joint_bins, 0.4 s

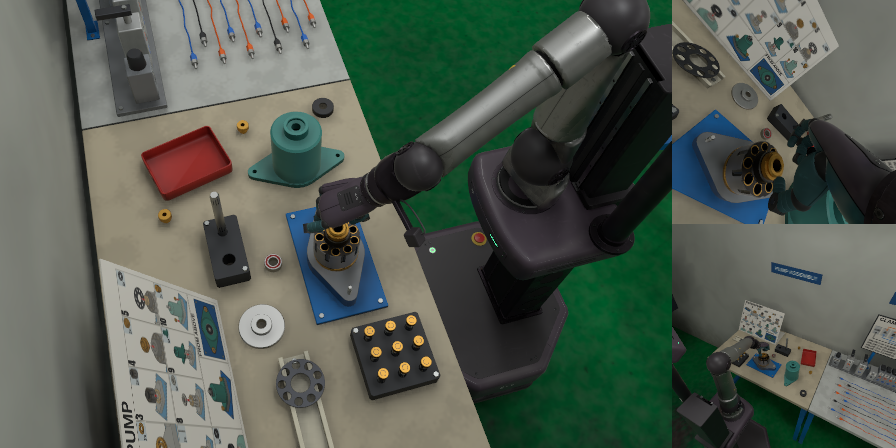R joints -13 2 1 116 -38 33 36, 486 40 993, 1 -25 -97, 100 0 0, 30, tips 15 16 107, 16 78 107, 6 43 74, -10 41 64, -21 39 58. Torso joints 595. Base. Camera 686 576 2022, -17 -46 -87, -96 28 4

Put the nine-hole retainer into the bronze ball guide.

123 132 133 109 133 146 127 80 128 128 128 128 128 128 128 128 128 128 127 129 128 128 130 128 128 128 128
